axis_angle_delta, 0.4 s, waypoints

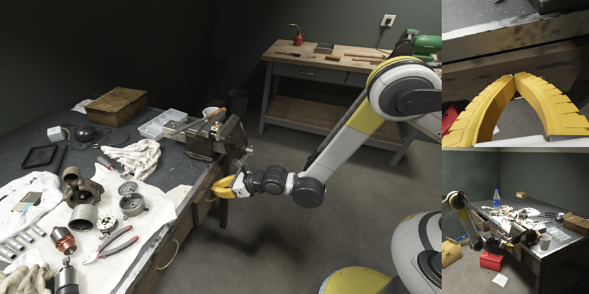R 408 641 739, 45 70 -56, 84 -54 0, 0. Camera -146 696 1390, 77 -11 -62, -15 -99 0

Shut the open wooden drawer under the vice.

position: 2.0 2.9 0.4; rotation: 0.85 -0.53 0.00 4.5; gripper: 0.0
